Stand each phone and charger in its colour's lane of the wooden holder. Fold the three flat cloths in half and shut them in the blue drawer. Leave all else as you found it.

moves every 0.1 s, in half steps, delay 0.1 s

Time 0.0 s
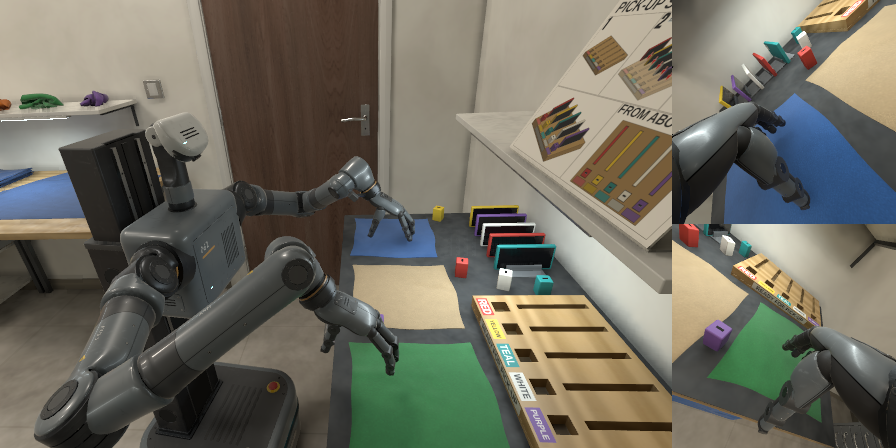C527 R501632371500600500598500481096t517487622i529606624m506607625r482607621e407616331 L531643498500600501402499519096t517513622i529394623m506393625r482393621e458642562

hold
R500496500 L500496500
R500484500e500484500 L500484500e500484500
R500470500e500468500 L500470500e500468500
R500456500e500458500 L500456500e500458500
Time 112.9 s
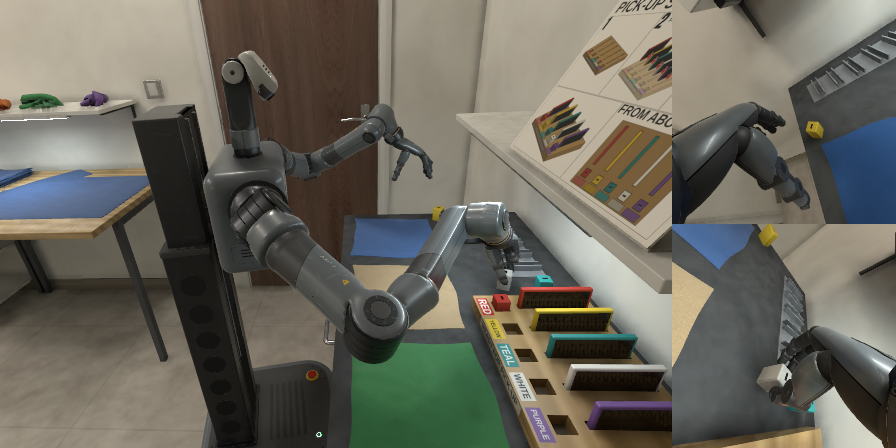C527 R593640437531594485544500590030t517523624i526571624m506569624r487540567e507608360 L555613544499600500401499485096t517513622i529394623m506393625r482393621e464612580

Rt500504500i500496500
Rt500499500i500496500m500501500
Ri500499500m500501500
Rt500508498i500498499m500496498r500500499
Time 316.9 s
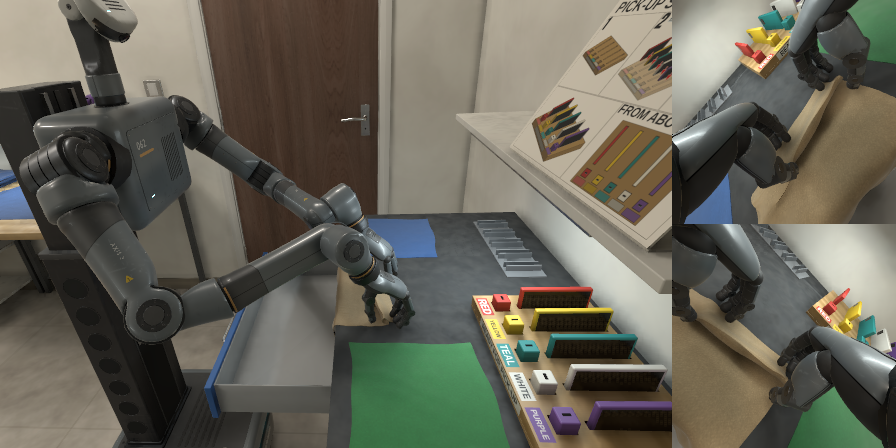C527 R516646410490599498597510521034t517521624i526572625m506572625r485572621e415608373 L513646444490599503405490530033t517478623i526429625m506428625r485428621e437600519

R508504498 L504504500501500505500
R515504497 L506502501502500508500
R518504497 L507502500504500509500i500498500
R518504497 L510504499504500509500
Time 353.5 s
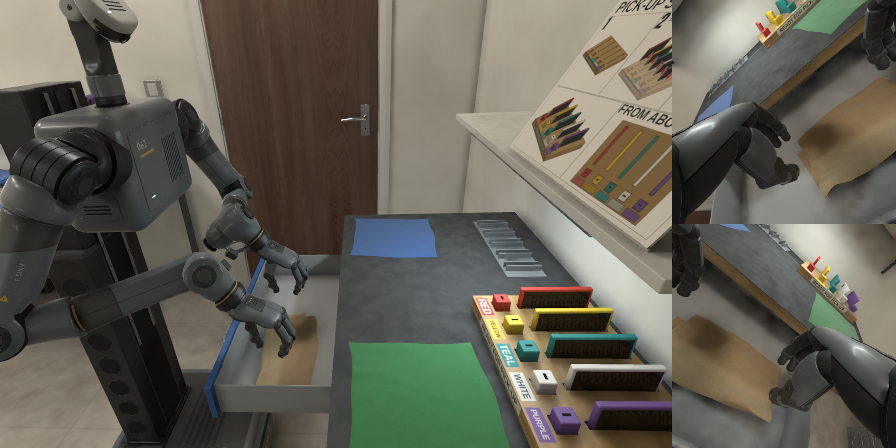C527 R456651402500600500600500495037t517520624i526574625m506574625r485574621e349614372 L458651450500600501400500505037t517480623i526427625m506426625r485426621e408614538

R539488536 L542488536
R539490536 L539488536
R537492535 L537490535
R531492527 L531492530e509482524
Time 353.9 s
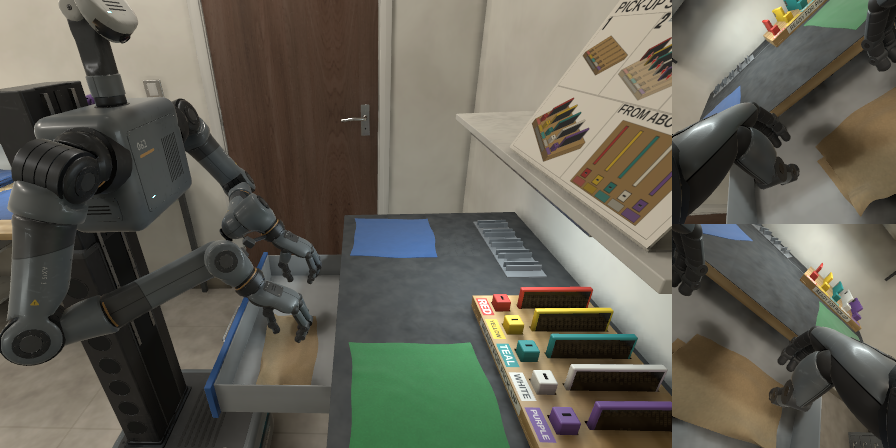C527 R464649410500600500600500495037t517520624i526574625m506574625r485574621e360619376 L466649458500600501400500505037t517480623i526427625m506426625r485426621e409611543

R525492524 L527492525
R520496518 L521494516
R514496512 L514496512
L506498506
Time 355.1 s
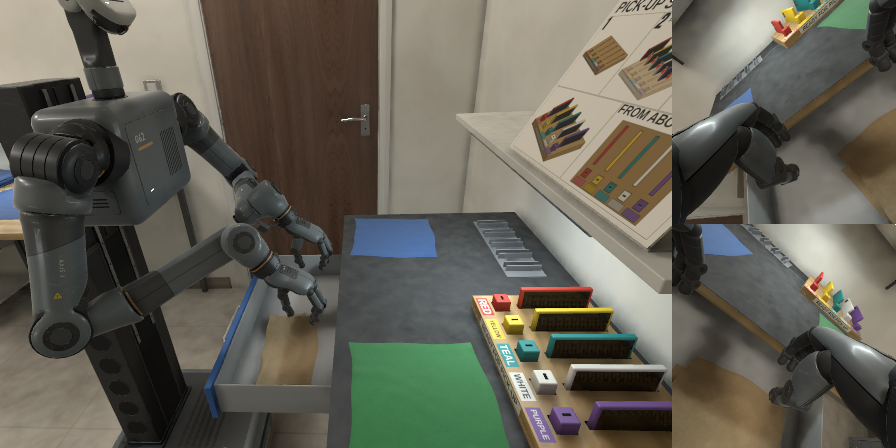C527 R470641415500600500600500495037t517520624i526574625m506574625r485574621e367615378 L472641463500600501400500505037t517480623i526427625m506426625r485426621e411603546

R500472500e497468501 L500472500e499468502
R500488500
hold
hold
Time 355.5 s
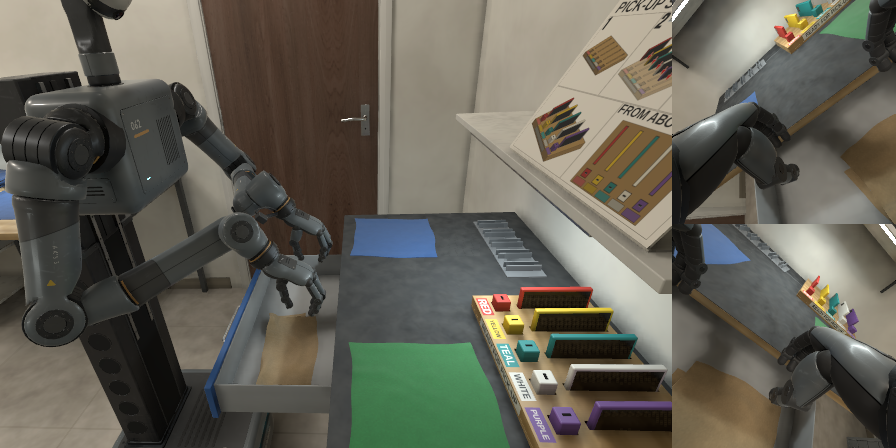C527 R470638415500600500600500495037t517520624i526574625m506574625r485574621e367610378 L472638463500600501400500505037t517480623i526427625m506426625r485426621e411598546

hold
L500498500
B500500507
B500500523
R499500502 B500500541
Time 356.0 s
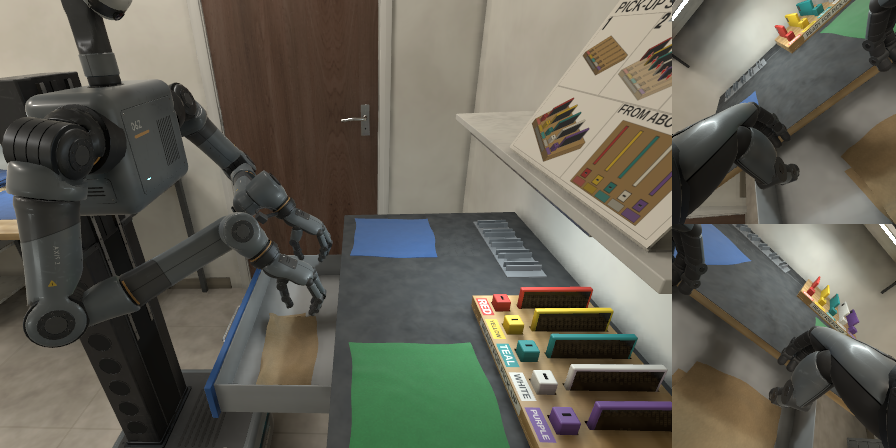C527 R471638417500600500600500497037t517520624i526574625m506574625r485574621e369611378 L472637465500600501400500503037t517480623i526427625m506426625r485426621e409599547

L500500504 B500500551
R500500504 B500500547
B500500531
B500500512
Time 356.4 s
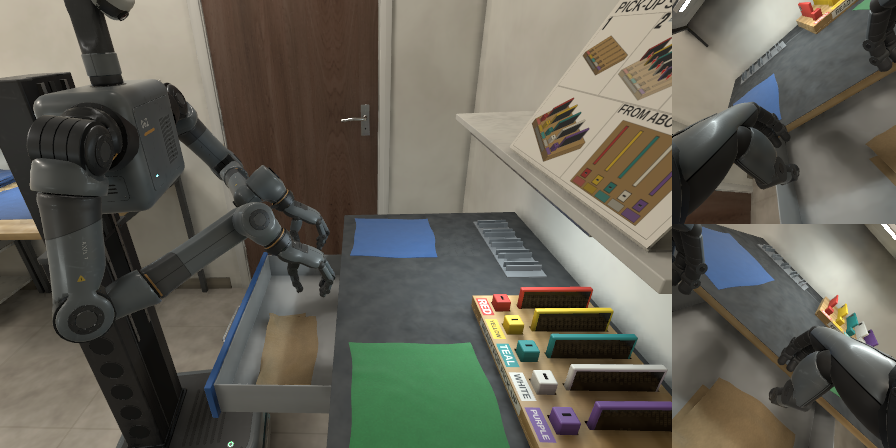C527 R475638433500600500599500511037t517520624i526574625m506574625r485574621e379611380 L470638481500600501401500489037t517480623i526427625m506426625r485426621e396599553

R499500495 L501500494
R500500496 L500500496
hold
hold
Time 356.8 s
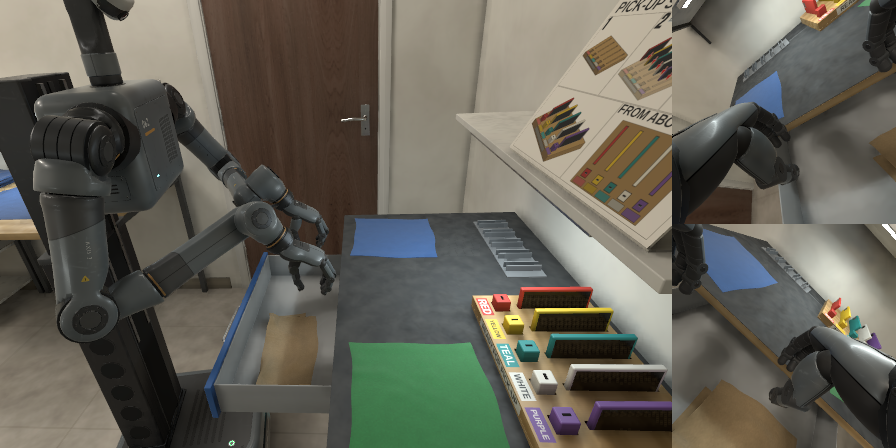C527 R475638432500600500599500511037t517520624i526574625m506574625r485574621e379611380 L470637480500600501401500489037t517480623i526427625m506426625r485426621e396599553

hold
hold
R508500507 L509498508
R515498518500502500500 L520498518500502500500
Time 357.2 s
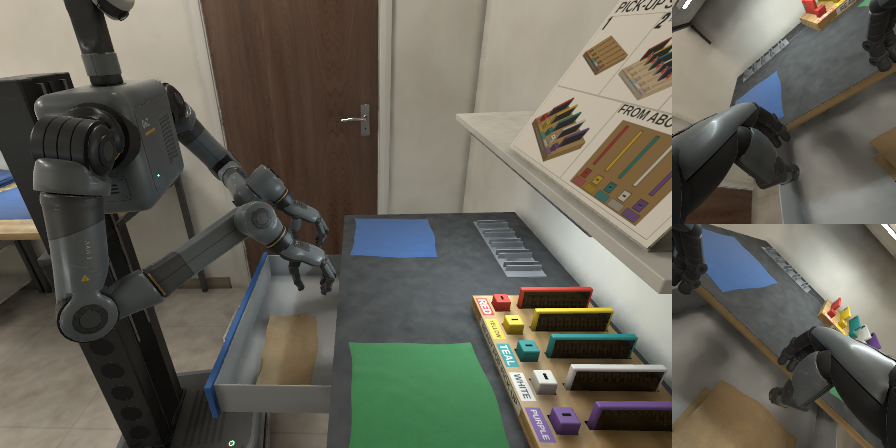C527 R475638432500600500599500511037t517520624i526574625m506574625r485574621e380611380 L470637481500600501401500489037t517480623i526427625m506426625r485426621e396598553

R526496531500504500500 L533498531500504500500
R533496540500506500500 L541496537500504500500
R538496543500506500500 L547494543500504500500
R541496545500506500500 L548494544498506499500
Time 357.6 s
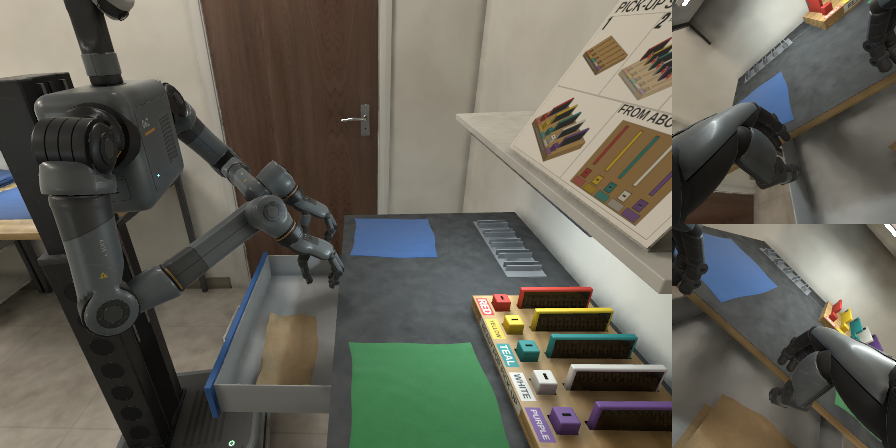C527 R482637440500600500600500507037t517520624i526574625m506574625r485574621e388613387 L478637488500600501400500492037t517480623i526427625m506426625r485426621e398595557

R540496546500504500500 L550494545498506499500
R539494548500504500500e558496524 L550494545500506500500e515474522
R540494546501506498500e566490513 L551496548500506500500e516472521
R541496545501506498500e562490517 L550496545
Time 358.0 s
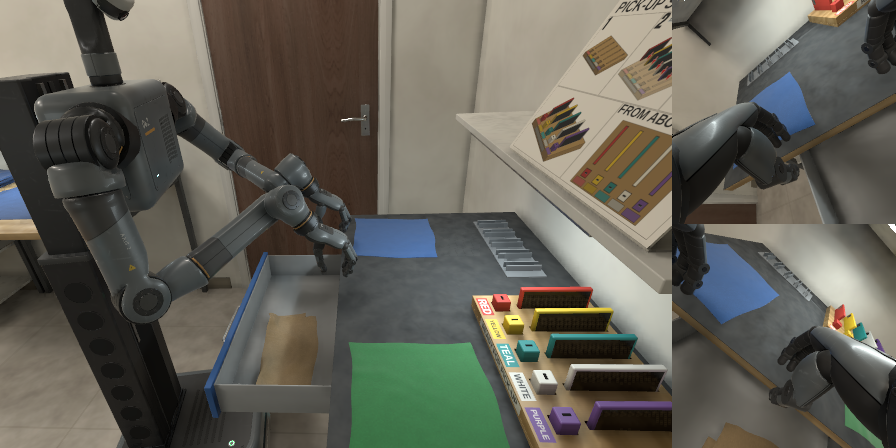C527 R490636449500600499600500504037t517520624i526574625m506574625r485574621e397613392 L488636497500600501400500497037t517480623i526427625m506426625r485426621e400591560

R540496546502506501500e564486516 L550494545500504500500
R539494548502506501500e564482516 L550492545498506499500
R540494546500506500500e566476513 L551494548498506499500
R540496546501504498500e562476517 L549496547501506498500
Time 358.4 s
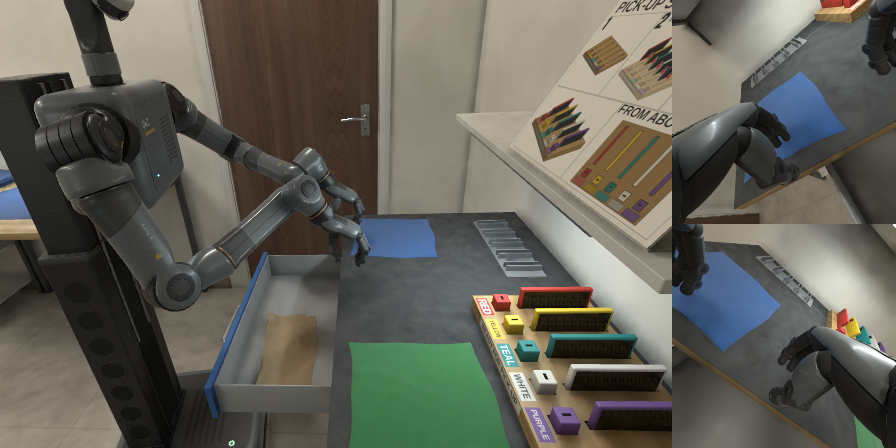C527 R499635460499600500600501498037t517520624i526574625m506574625r485574621e415608397 L500635508500600500400500501037t517480623i526427625m506426625r485426621e404585564

R544496544501504498500e563472515 L550496545501504498500
R545498542e560470521 L551496543500504500500
R547500539500502500500e559464518 L553498540
R548500537502502501500e557462521 L556500539
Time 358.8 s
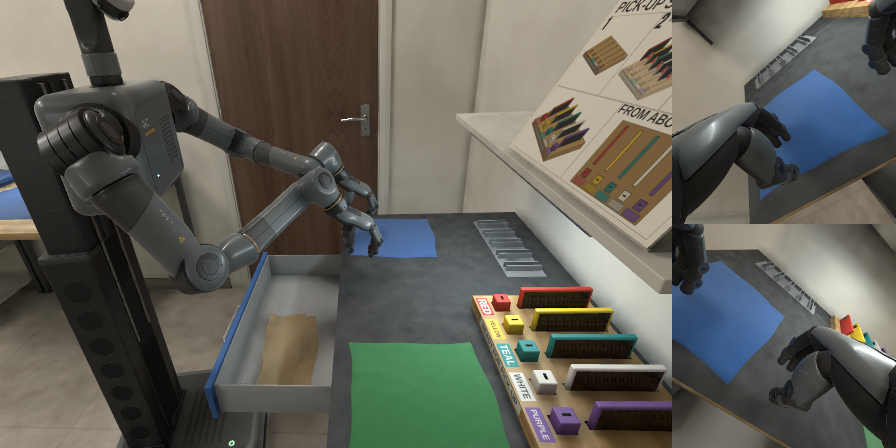C527 R509635470500600499600500496037t517520624i526574625m506574625r485574621e428602401 L511635518499600500400499504037t517480623i526427625m506426625r485426621e409581564

R550502533e555460520 L555504536
R551504536e556454519 L556506535499502497500
R551504532e551454523 L554506534
R547504530e537462533 L554504534
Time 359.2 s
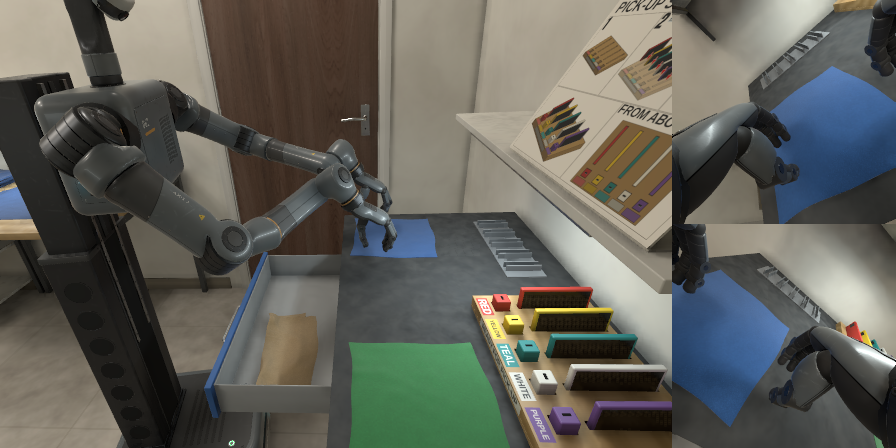C527 R520636477499600500600501496037t517520624i526574625m506574625r485574621e440592406 L523636526500600500400500505037t517480623i526427625m506426625r485426621e416579560

R542504527e524470539 L549504531
R539504525 L542504527
R532506521 L536506521
R527512518 L531510518
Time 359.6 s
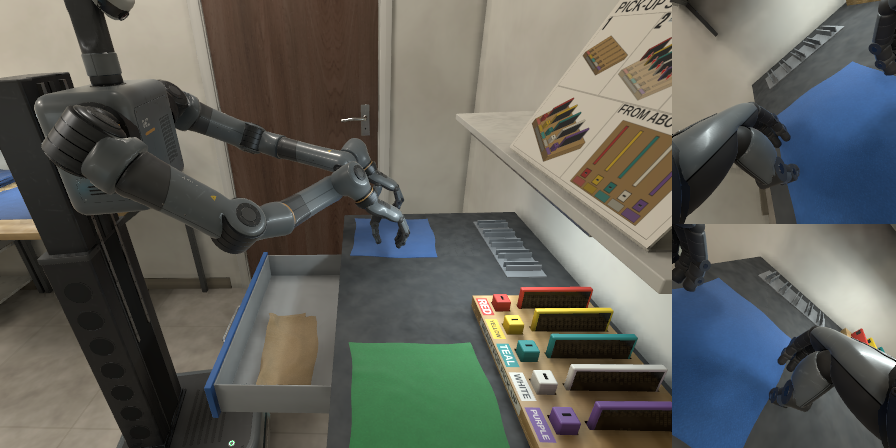C527 R528637482499600500600501496037t517520624i526574625m506574625r485574621e443587413 L532637531500600500400500505037t517480623i526427625m506426625r485426621e421577557

R518518508 L522516510
R510518503 L513518505
R504516500 L506518501
R502510501 L503512499
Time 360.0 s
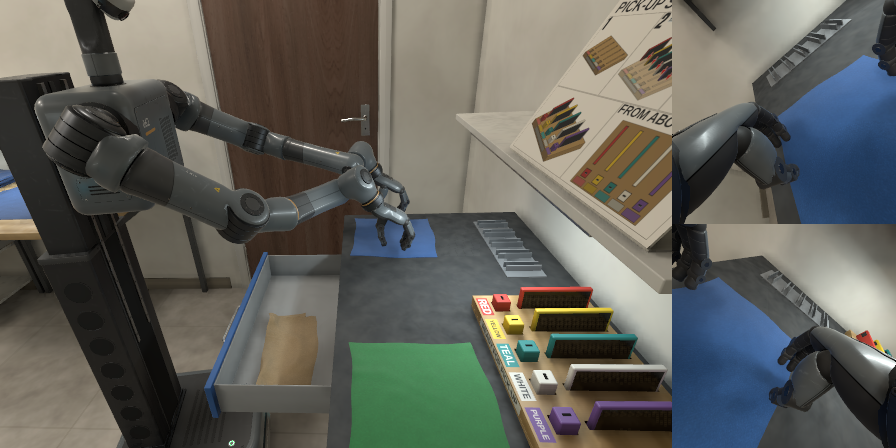C527 R532641483499600500600501496037t517520624i526574625m506574625r485574621e444584419 L537641533500600500400500505037t517480623i526427625m506426625r485426621e426577552

R500506500 L501506498
L500502500500498500500
hold
hold
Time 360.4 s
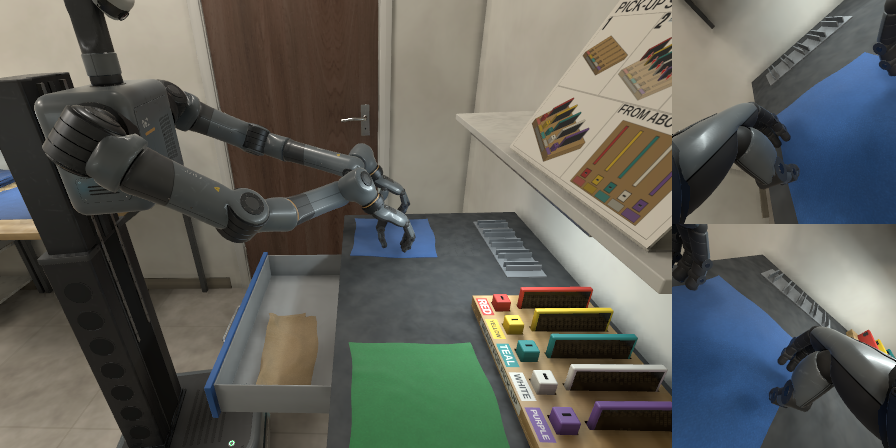C527 R532642484500600500600500496037t517520624i526574625m506574625r485574621e444584419 L537642533500600500400500504037t517480623i526427625m506426625r485426621e426577551

R503504499500502500500 L501504498
R505508499 L501508498
R507510500 L502510497
R508510498 L502510497
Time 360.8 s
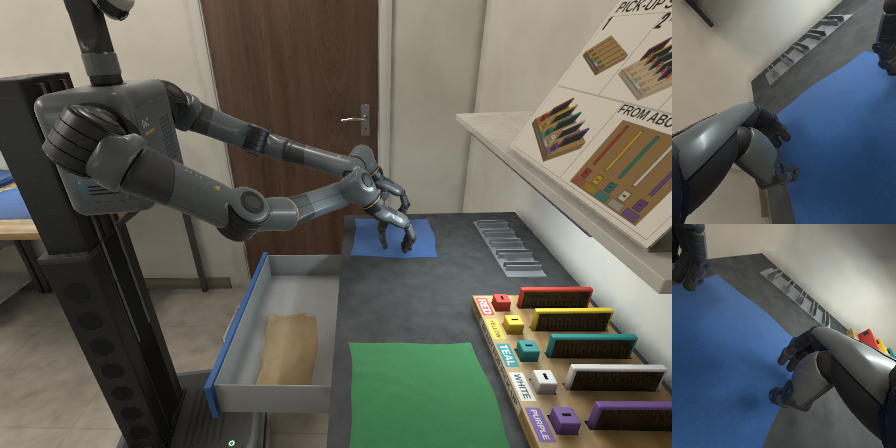C527 R533643483500600500600500495037t517520624i526574625m506574625r485574621e444584421 L537644533500600500400500504037t517480623i526427625m506426625r485426621e426578550

R507510500 L502510497500502500500
R505510499 L502508497
R503506499
hold
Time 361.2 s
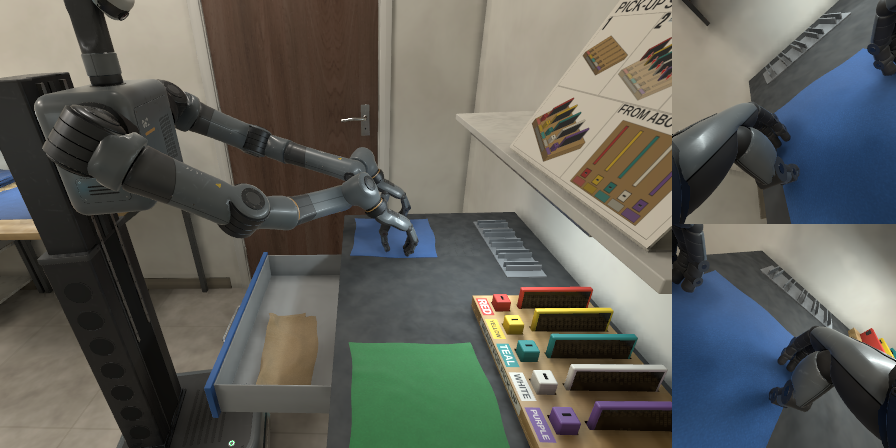C527 R534645483500600500600500495037t517520624i526574625m506574625r485574621e444583422 L537646532500600500400500505037t517480623i526427625m506426625r485426621e427578549

hold
L499500502
R500502500 L500504500
R501506498 L500506500
R500508500 L500508500
R498508499 L500508500
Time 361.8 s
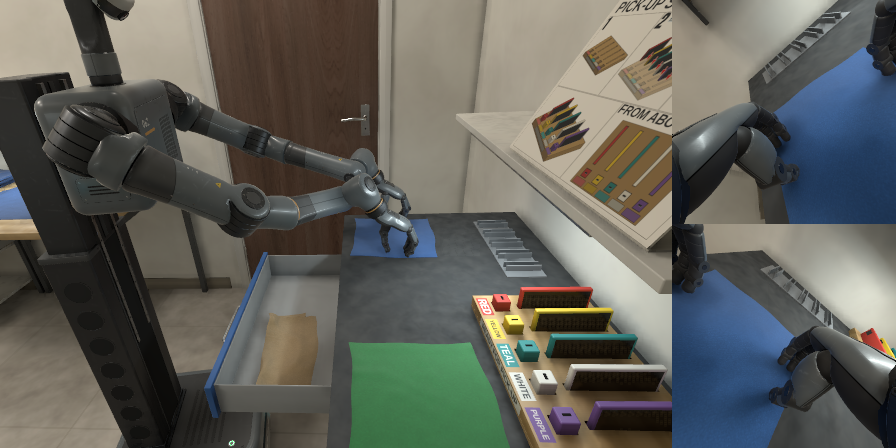C527 R534646483500600500600500495037t517520624i526574625m506574625r485574621e444583423 L538646532500600500400500505037t517480623i526427625m506426625r485426621e427578548

R498508499 L500508500
L500506500
L500508500
Rt501499500 L500510500
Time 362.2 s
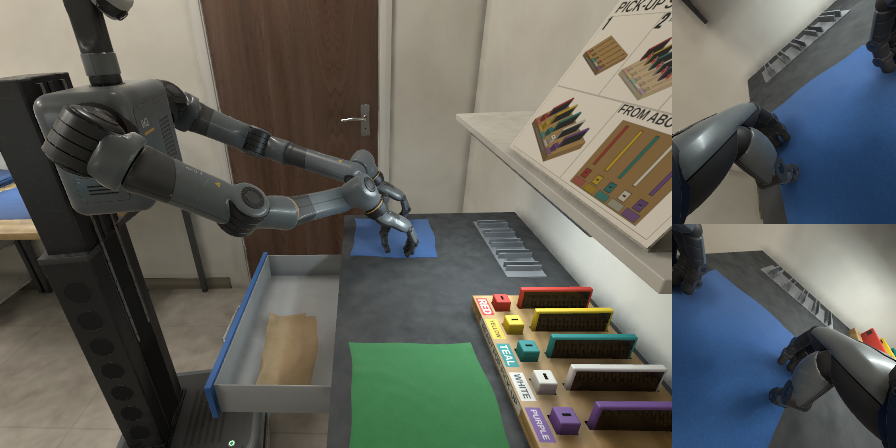C527 R534646483500600500600500495037t516520624i526574625m506574625r485574621e444583423 L537647532500600500400500505037t517480623i526427625m506426625r485426621e427579548

L500512500
hold
Lm500499500
Lt500499501i500499500
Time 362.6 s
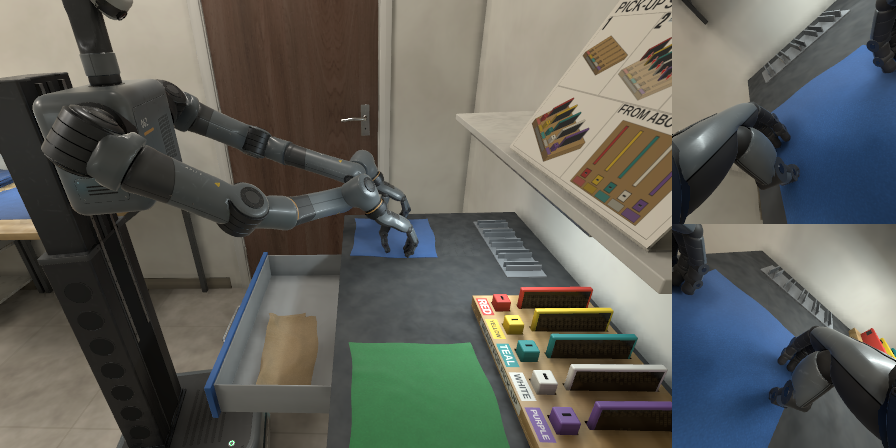C527 R534646483500600500600500495037t517520624i526574625m506574625r485574621e444583423 L537647532500600500400500505038t517480624i526426625m506426624r485426621e428579548

hold
Rt500498500
Rt500502500i500497500m500497500r500497500 Lt500497500i500502500m500502500r500503500
R500510500t500505500i500495500m500495500r500495500 L500512500t500494500i500505500m500504500r500505500
Rr500495500
Ri500495500m500495500r500495500 L502510501t500494500i500505500m500504500r500505500
Rt500505500i500495500m500495500r500495500 Lt501498499i500505500m500504500r500505500
